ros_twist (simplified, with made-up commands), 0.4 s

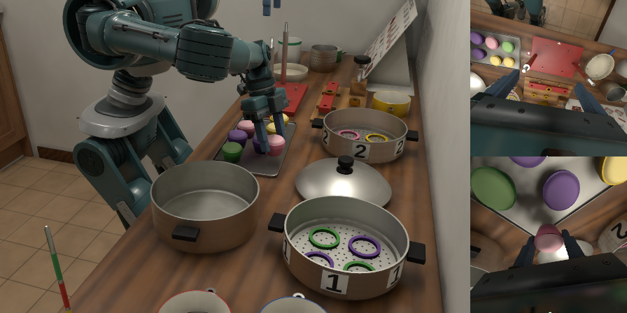R 393 -105 64, 29 -14 -95, 43 90 0, 52. L 281 281 298, 0 0 -100, 0 100 0, 110. Base. Camera 601 -1021 552, -27 83 -49, 95 32 0

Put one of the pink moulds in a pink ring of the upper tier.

right_twist: {linear: {x: 0.229, y: 0.137, z: 0.082}, angular: {x: 0.00, y: 0.01, z: 0.54}}
right_gripper: {position: 0.050}
left_twist: {linear: {x: 0.002, y: 0.000, z: 0.000}, angular: {x: 0.00, y: 0.00, z: 0.00}}
left_gripper: {position: 0.110}
cmd_vel: {linear: {x: 0.000, y: 0.000}, angular: {z: 0.000}}
